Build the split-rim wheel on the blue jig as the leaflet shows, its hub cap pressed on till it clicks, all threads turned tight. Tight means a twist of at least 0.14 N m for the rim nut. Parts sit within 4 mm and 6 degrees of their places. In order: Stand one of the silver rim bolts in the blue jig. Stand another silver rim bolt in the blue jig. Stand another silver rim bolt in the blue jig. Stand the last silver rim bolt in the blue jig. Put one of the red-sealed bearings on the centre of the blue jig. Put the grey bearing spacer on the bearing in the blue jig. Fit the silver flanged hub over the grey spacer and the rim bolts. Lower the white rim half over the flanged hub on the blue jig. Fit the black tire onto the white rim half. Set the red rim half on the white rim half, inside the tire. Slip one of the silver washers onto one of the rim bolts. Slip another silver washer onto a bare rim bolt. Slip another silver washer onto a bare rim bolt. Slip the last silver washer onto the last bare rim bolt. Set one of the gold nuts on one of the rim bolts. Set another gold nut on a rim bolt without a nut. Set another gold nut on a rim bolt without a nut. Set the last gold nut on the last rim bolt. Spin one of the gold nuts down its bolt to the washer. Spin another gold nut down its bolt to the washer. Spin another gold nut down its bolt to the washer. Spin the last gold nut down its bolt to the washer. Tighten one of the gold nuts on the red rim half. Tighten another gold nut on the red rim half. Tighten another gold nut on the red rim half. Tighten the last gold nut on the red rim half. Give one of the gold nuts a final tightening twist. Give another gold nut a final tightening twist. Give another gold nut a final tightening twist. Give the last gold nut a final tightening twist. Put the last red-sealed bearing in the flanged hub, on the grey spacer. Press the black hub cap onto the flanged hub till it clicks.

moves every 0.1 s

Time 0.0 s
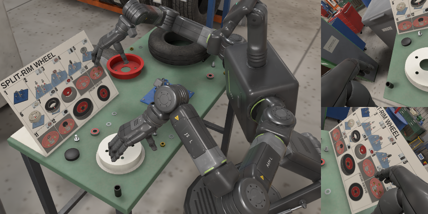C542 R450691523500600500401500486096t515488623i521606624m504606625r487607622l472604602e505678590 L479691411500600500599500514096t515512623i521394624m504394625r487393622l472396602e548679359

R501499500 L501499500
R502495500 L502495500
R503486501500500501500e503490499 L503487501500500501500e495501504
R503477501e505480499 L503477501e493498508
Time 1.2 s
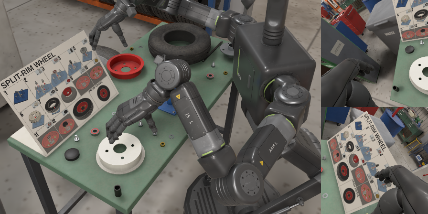C542 R451672523500600500401500486096t515488623i521606624m504606625r487607622l472604602e510658588 L479672411500600501599500514096t515512623i521394624m504394625r487393622l472396602e544672367

L500501500
R500499500
hold
hold
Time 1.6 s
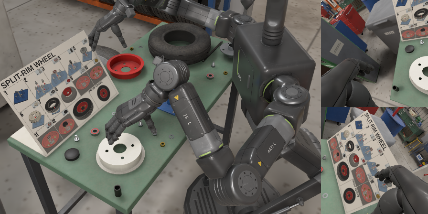C542 R450672522501600500401501486096t515488623i521606624m504606625r487607622l472604602e509659588 L479672411501600500599499514096t515512623i521394624m504394625r487393622l472396602e543673367

hold
Ri498500500m500487500r500495501
Ri496500500m500461491r500472499l501485506
Ri495500500m501444468r501440477l505454502
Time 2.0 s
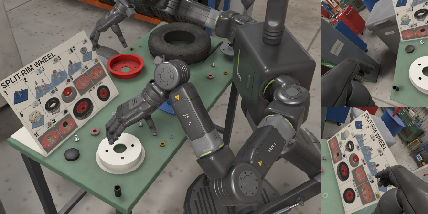C542 R450672523501600500401501486094t515488623i519605624m504588624r487596623l472600604e510659588 L479672411500600500599500514096t515512623i521394624m504394625r487393622l472396602e543673367

Rm502455454r502443452l507438477
Ri498500500m502479461r505469448l506455454
Rm501495481r502493473l504484459
Rr500500493
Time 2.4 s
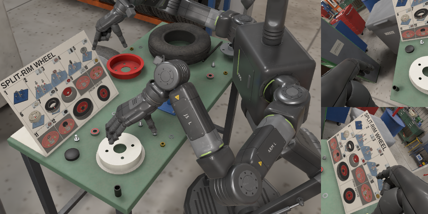C542 R450672523501600500401501486071t515488623i515605624m506544576r490540570l478538566e510659588 L479672411500600500599500514096t515512623i521394624m504394625r487393622l472396602e544673367

Rm500500498r500500498l501500497
Rm500500499r500501496l501500498 B499501498
B497503489
B493507476
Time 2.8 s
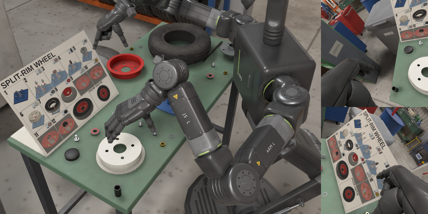C542 R452672525501600500401501488072t515488623i515606624m506543574r490540566l479539560e511659588 L478672412500600500599499512096t515512623i521394624m504394625r487393622l472396602e543673367

B488512461
B485516449
R504497499 L503498499 B482519439
B480522431
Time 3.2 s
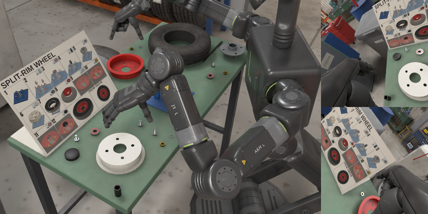C542 R465672539501600500400501502072t515488623i515606624m506543574r490540566l479539560e534658594 L476672424500600500600500499096t515512623i521394624m504394625r487393622l472396602e533673370

B479524427
B479524428
B480523429
B481521434
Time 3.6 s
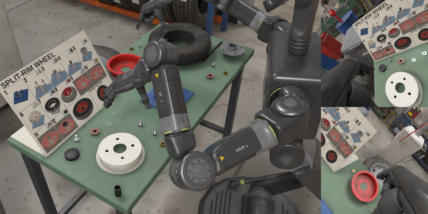C542 R492672558501600500403501526072t515488623i515606624m506543574r490540566l479539560e568659595 L475672443500600500597500474096t515512623i521394624m504394625r487393622l472396602e518673377

B483518443
B487514454
B490510465
B494506480
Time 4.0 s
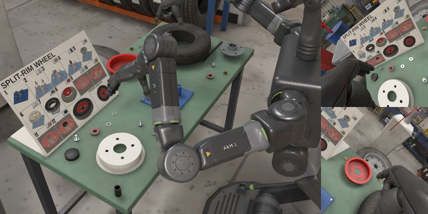C542 R508672565501600500407500538072t515488623i515606624m506543574r490540566l479539560e590659592 L476672454501600500593500462096t515512623i521394624m504394625r487393622l472396602e510673384

hold
hold
hold
hold
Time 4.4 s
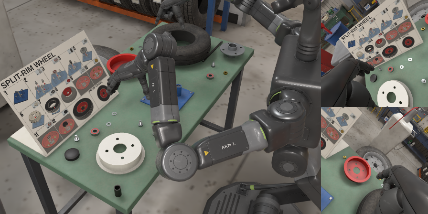C542 R508672566501600500408501538072t515488623i515606624m506543574r490540566l479539560e592659591 L475672455501600500592499462096t515512623i521394624m504394625r487393622l472396602e509673384

hold
hold
hold
hold
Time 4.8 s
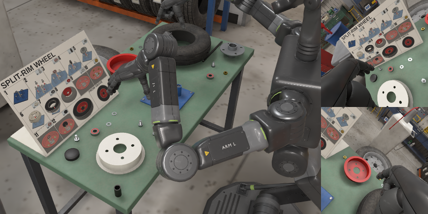C542 R508672565501600500408501538072t515488623i515606624m506543574r490540566l479539560e592659591 L476672454500600500592500462096t515512623i521394624m504394625r487393622l472396602e509673384

R499497494t500501500i500499500 L504500487e507494483
R497497486t500506502i500494502l500500499 L508502474e516490465
R494502478500499500500t500502500i500499500 L511509460e524497455
R493509475t500506502i500493502 L512518455e531505451
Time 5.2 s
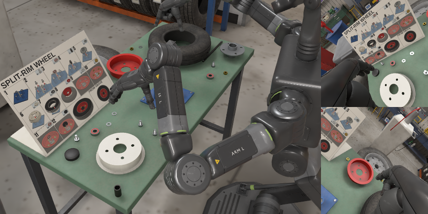C542 R507672561501600500407501538066t515492624i515602625m506543574r490540566l479539559e589658590 L478674445500600500593500462096t515512623i521394624m504394625r487393622l472396602e515671372

R492515474t500510502i500489502m500500498r500500498l500500499 L512523453
R491515474t500505500i500498499m500501500r499500500l500500501 L512523453
R492515475500499500500m500500501r500500501l500500501 L512523454
R493516475t500500499m500500501r500500501 L513523454
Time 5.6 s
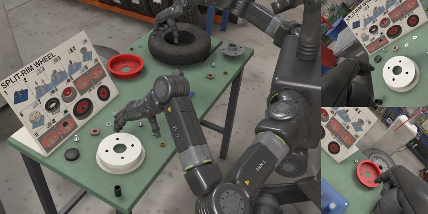C542 R502680548501600500407501537055t515498624i515592627m506544574r490540566l479539560e583660586 L483686423500600500592500462096t515512623i521394624m504394625r487393622l472396602e533671351

R493515475500499501500t500501500 L513522454
R492515475t500504500i500502498 L513521456
R492515475t500502500i500501499 L511519461
R493515476500499500500t500511501i500496501m500500498r500500498l500500498 L508514470
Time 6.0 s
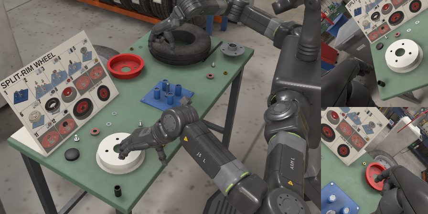C542 R499685539500600500407500536052t515501625i515593626m506544574r490540566l479539560e576662582 L488694407500600500592500462096t515512623i521394624m504394625r487393622l472396602e559659337

R492515476t500501500i500503499m500499500r499500500l500500499 L505508483
R491515476t500503500i500497499m500500501r500500501
R491516476500499500500t500501499m500500501r500500501l500500501
R492516475i500497498
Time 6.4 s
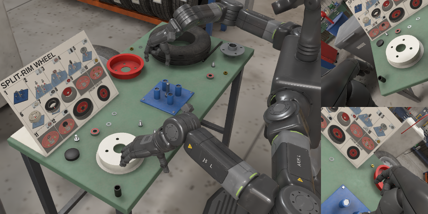C542 R495693527501600500406501535045t515506625i516590626m506543574r490540566l478539559e570665576 L489696403501600500592500462096t515512623i521394624m504394625r487393622l472396602e565656336

R492515475t500503500i500494499
R492514475499499501500t500504500i500491499
R492514476t500505500i500496500
R493515476500499500500i500495500 L501498501500501501500
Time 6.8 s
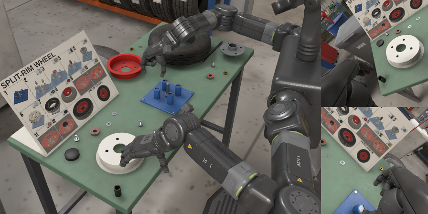C542 R491700516500600500406500534037t515511624i515583625m506543574r490540566l478539560e564667570 L489696403500600500592500462096t515512623i521394624m504394625r487393622l472396602e564656336

R493516475t500504500i500495500
R492515475 L501499500500500500500
R492515475500499501500t500504500i500495500
R492515475t500504500i500495500
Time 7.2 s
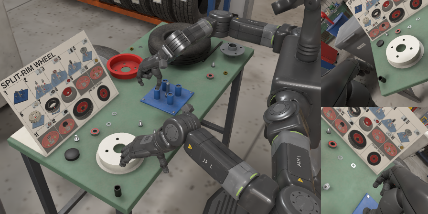C542 R487706505500600500405500532030t515515624i516576625m506543574r490540566l478539560e558670562 L488696402500600500592500462096t515512623i521394624m504394625r487393622l472396602e565656336

R492515475t500504500e488511478
R492515475500499500500t500504500i500495500
R492514475t500504500
R492515475t500504500i500496500
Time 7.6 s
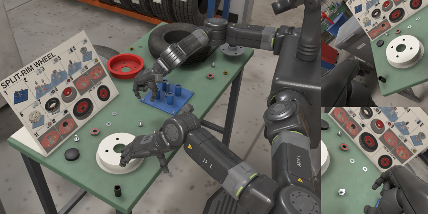C542 R483713495500600501405500532022t515520624i516571625m506543574r490540566l478539560e554673553 L488696402500600500592500462096t515512623i521394624m504394625r487393622l472396602e565656336

R492515475499499501500t499504500i499496500
R493515476t499504500i499495500
R493514477t500505500i500495500
R494512480500499500500t500505500i500497500
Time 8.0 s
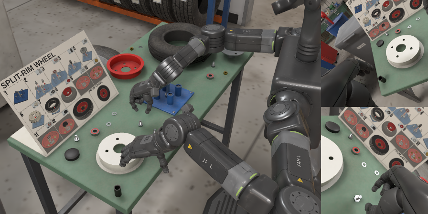C542 R480720485500600500405500531015t515525624i515565626m506543574r490540566l478539560e550676544 L488696402500600500592500462096t515512623i521394624m504394625r487393622l472396602e565656336

R497507487t500505500e495498486
Rt500505499i500494499m500500499
Rt500502500i500499500m500501500
Ri500501500m500500501
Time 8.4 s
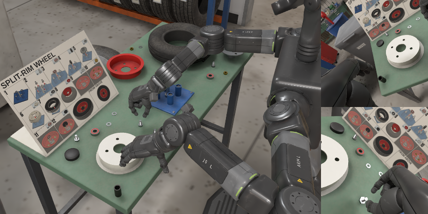C542 R479721482500600500405500530008t515529624i515562625m506543574r490540566l478539560e549676540 L488696402500600500592500462096t515512623i521394624m504394625r487393622l472396602e565656336

Rm500500501
hold
L501499501
R501498501 L501498501
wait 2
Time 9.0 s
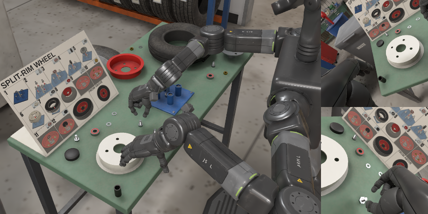C542 R479721482500600500405500530010t515529625i515564625m506544575r490540566l478539560e549676541 L489696402500600500592500462096t515512623i521394624m504394625r487393622l472396602e565656336

hold
R500513502e500498499
R500526503e500502499
R500527503
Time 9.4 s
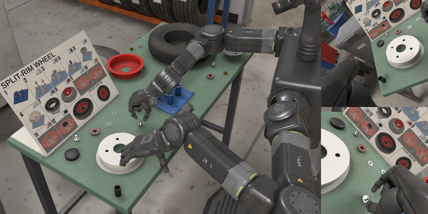C542 R479728483500600500405500530010t515529625i515564625m506544575r490540566l478539560e549675541 L489696402500600500592500462096t515512623i521394624m504394625r487393622l472396602e565655336

R501519501
R501508500500500501500
R501502500 L502498501
hold
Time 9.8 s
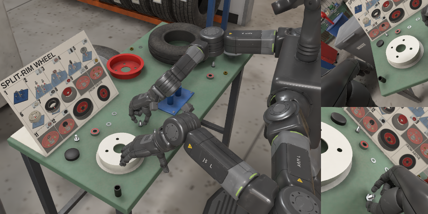C542 R479731483500600500405500530010t515529625i515564625m506544575r490540566l478539560e549678541 L489696403500600500592500461096t515512623i521394624m504394625r487393622l472396602e565656336

Rt500504500i500498500
Rt500506500i500495500
hold
Rt500505500i500495500
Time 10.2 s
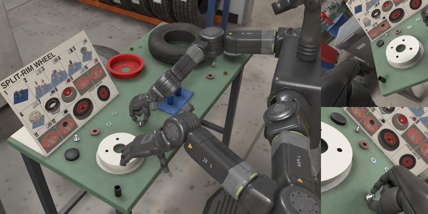C542 R479731483500600500405500530002t515534625i516560625m506544575r490540566l478539560e549678541 L489696403500600500592500462096t515512623i521394624m504394625r487393622l472396602e565656336

Rt500505500i501495500
Rt500505500i501495500 L501499501
Rt500502499i500498499
Rt501506498i501494498m500500498r500500498l501500499
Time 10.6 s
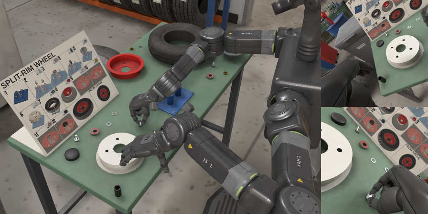C542 R479731483500600500405500530000t515536625i516558626m506544575r490540566l478539560e549678541 L489696403500600500592500462096t515512623i521394624m504394625r487393622l472396602e565656336

Rm500500497r500500497l501500497
Rt501507498i501494498m500500497r500500497
Rm500500497r500500497l501500497
Rm500500497r500500497
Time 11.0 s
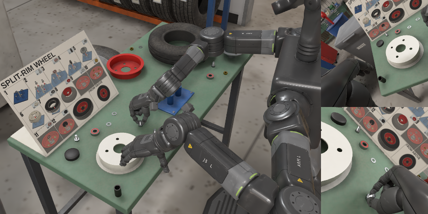C542 R479731483500600500405500530000t515537624i516557625m506544571r490540562l479539556e549678541 L489696403500600500592500462096t515512623i521394624m504394625r487393622l472396602e565656336

Rm500500497l500501498
hold
R503491504500501500500m500500497r500501498l500501499
R508477509
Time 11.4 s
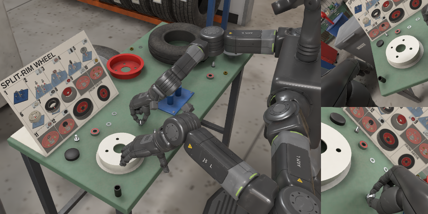C542 R479729484500600500405500531000t515537624i516557625m506544567r490541560l479540554e550678541 L489696403500600500592500462096t515512623i521394624m504394625r487393622l472396602e565656336

R516470519500502500500
R526473530500503500500
R532479538500504500500
R534481540500504500500
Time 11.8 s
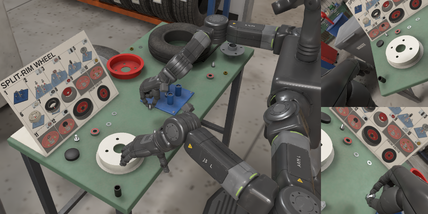C542 R490719496499600500406499535000t515537624i516557625m506544567r490541559l479540554e554672554 L489696403500600500592500461096t515512623i521394624m504394625r487393622l472396602e565656336

R534483540500504499500
R534482539500504499500
R534482539500505499500e526495535
R534482540500505499500
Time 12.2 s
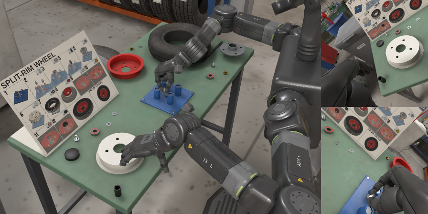C542 R504712513499600500409499541000t515537624i516557625m506544567r490541559l479540554e564668570 L489696403500600501592500462096t515512623i521394624m504394625r487393622l472396602e565656336

R534485540500504499500
R533487540500504499500
R528499534500504499500
R517518520
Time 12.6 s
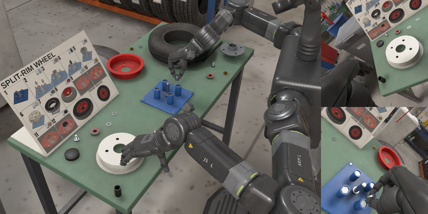C542 R516710527499600500411499546000t515537624i516557625m506544567r490541559l479540554e578667583 L489696403500600500592500461096t515512623i521394624m504394625r487393622l472396602e565656336

R507524508
R502515503
hold
hold
hold
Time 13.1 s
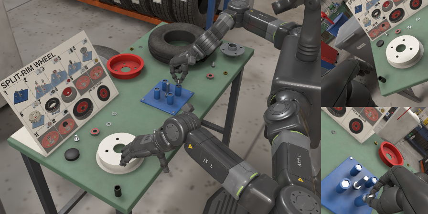C542 R517715528500600500411500546000t515537624i516557625m506544567r490541559l479540554e581670585 L489696403500600500592500462096t515512623i521394624m504394625r487393622l472396602e565656336

R501500500500501500500
R501502500501503501500
R500504499502505501500
R501504499501504501500
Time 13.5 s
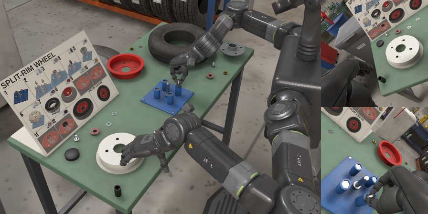C542 R517716528499600502414498550000t515537624i516557625m506544567r490541559l479540554e579671584 L489696403500600500592500461096t515512623i521394624m504394625r487393622l472396602e565656336

R501504500501503500500
R501504501
R501504501
R501504501
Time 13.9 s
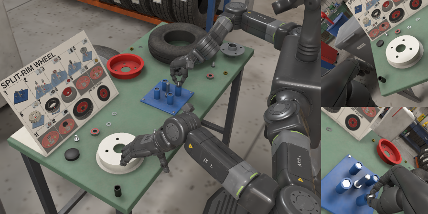C542 R517718528499600503415498552000t515537624i516557625m506544567r490541559l479540554e578672583 L489696403500600500592500462096t515512623i521394624m504394625r487393622l472396602e565656336

R501503501
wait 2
Rt501505499i500496499r500501500
Rt500502500i500499500r500501500
Rt500499500i500501500r500499500
Rt500499500r500499500
Rt500498500i500502500
Rt500497500i500502500
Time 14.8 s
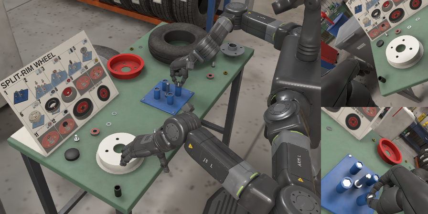C542 R517719528499600502414498552001t515535625i516559626m506544567r490541559l479540554e578672583 L489696403500600500592500462096t515512623i521394624m504394625r487393622l472396602e565656336

Rt500494500i499506500m500500501r500500501l500500501
Rt500494500m500499503r500500502l500500502
Rm500500505
Rm500500505r500500502l500500502
